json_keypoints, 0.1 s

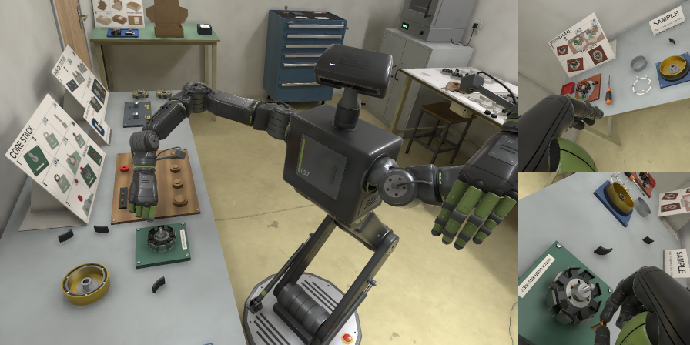R 509 -263 68, 12 -4 -99, 42 91 2, 0, tips 17 35 106, 19 54 108, 7 43 70, -10 41 63, -21 39 57. L 281 403 438, 0 0 -100, -100 0 0, 96, tips 15 12 123, 21 -106 124, 4 -106 125, -13 -107 122, -28 -104 102. Base. Camera 804 495 774, -57 -60 -56, -76 65 7
{"right": {"points": [494.9, -258.5, 186.9, 505.3, -271.8, 67.7, 513.6, -253.7, 68.0], "thumb": [17.5, 35.3, 106.3], "index": [18.7, 54.4, 108.3], "middle": [6.6, 43.4, 70.3], "ring": [-9.7, 41.1, 62.8], "little": [-21.1, 39.2, 57.0]}, "left": {"points": [281.3, 403.1, 558.1, 223.4, 403.1, 438.1, 339.4, 403.1, 438.1], "thumb": [15.0, 12.0, 123.1], "index": [21.1, -105.6, 124.2], "middle": [4.0, -106.2, 125.3], "ring": [-12.6, -106.9, 121.5], "little": [-28.2, -104.4, 102.2]}, "base": [0.0, 0.0, 0.000]}

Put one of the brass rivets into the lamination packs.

{"right": {"points": [498.4, -252.4, 189.4, 507.6, -264.1, 69.9, 515.9, -245.9, 70.5], "thumb": [17.3, 36.6, 105.8], "index": [18.6, 52.6, 107.1], "middle": [6.5, 43.5, 70.2], "ring": [-9.8, 41.2, 62.8], "little": [-20.7, 39.1, 57.1]}, "left": {"points": [281.5, 403.3, 558.0, 223.6, 403.2, 437.9, 339.6, 403.3, 438.0]}, "base": [0.0, 0.1, 0.000]}
